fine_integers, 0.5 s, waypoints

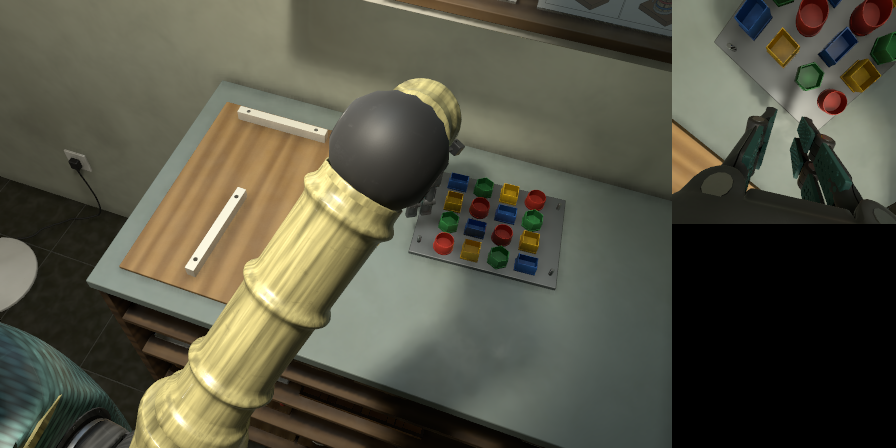R 753 -417 92, 1 -1 -100, -87 -48 -1, 30. Base. Camera -14 -488 1091, 54 17 -82, 31 -95 1
75340,-41719,9193,27068,-15943,160,3005,0,0,0

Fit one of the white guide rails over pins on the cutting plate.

67264,-23048,9621,30179,-9022,73,3005,-4,0,1
